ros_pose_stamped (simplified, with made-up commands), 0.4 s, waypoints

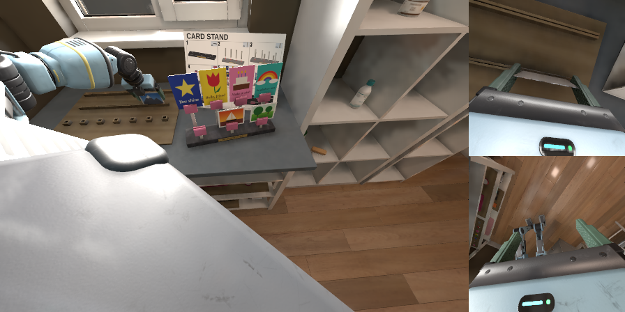R 375 -270 287, 1 1 -100, -1 -100 -1, 110. L 465 750 56, 30 27 -92, 67 -74 0, 100. Base. Head 38 54. Camera 191 45 483, 46 36 -81, 61 -79 0
right_pose: {position: {x: 0.3752, y: -0.2704, z: 0.2868}, orientation: {x: -1.000, y: 0.005, z: -0.004, w: 0.004}}
right_gripper: {position: 0.1100}
left_pose: {position: {x: 0.4645, y: 0.7500, z: 0.0557}, orientation: {x: -0.913, y: -0.352, z: -0.192, w: 0.073}}
left_gripper: {position: 0.0996}
base: {forward: 0.0000, left: 0.0000, turn_left: 0.000}
head: {pan: 0.662, tilt: 0.941}

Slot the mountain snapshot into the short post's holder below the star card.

right_pose: {position: {x: 0.3750, y: -0.2704, z: 0.2868}, orientation: {x: -1.000, y: 0.005, z: -0.004, w: 0.004}}
left_pose: {position: {x: 0.4570, y: 0.7410, z: 0.0865}, orientation: {x: -0.913, y: -0.351, z: -0.192, w: 0.073}}
left_gripper: {position: 0.0956}
base: {forward: 0.0001, left: 0.0001, turn_left: 0.000}
